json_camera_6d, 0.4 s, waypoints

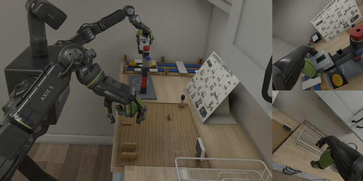R -30 79 744, 12 89 44, 99 -7 -12, 59, tips 15 10 124, 24 84 125, 6 84 125, -10 41 66, -21 39 60. L 50 -298 1677, -6 88 47, -100 -2 -8, 50, tips 15 -13 124, 24 -78 125, 6 -79 125, -10 -43 56, -22 -42 51. Base. Camera 1667, 5 -89 -46
{"right": {"position": [-0.030, 0.079, 0.744], "rotation": [0.075, -0.454, 0.888, 0.991, -0.069, -0.119], "gripper": 0.059, "thumb": [0.015, 0.010, 0.124], "index": [0.024, 0.084, 0.125], "middle": [0.006, 0.084, 0.125], "ring": [-0.010, 0.041, 0.066], "little": [-0.021, 0.039, 0.060]}, "left": {"position": [0.050, -0.298, 1.677], "rotation": [0.063, 0.474, -0.878, -0.996, -0.019, -0.082], "gripper": 0.050, "thumb": [0.015, -0.013, 0.124], "index": [0.024, -0.078, 0.125], "middle": [0.006, -0.079, 0.125], "ring": [-0.010, -0.043, 0.056], "little": [-0.022, -0.042, 0.051]}, "base": [0.000, 0.000, 0.000]}

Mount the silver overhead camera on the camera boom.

{"right": {"position": [-0.030, 0.079, 0.744], "rotation": [0.075, -0.455, 0.887, 0.990, -0.069, -0.119], "gripper": 0.060, "thumb": [0.015, 0.009, 0.124], "index": [0.024, 0.084, 0.125], "middle": [0.006, 0.084, 0.125], "ring": [-0.010, 0.041, 0.066], "little": [-0.021, 0.039, 0.060]}, "left": {"position": [0.049, -0.289, 1.681], "rotation": [0.063, 0.474, -0.878, -0.996, -0.019, -0.082], "gripper": 0.035, "thumb": [0.017, -0.043, 0.117], "index": [0.022, -0.062, 0.122], "middle": [0.005, -0.064, 0.121], "ring": [-0.010, -0.043, 0.056], "little": [-0.021, -0.042, 0.051]}, "base": [0.000, 0.000, 0.000]}
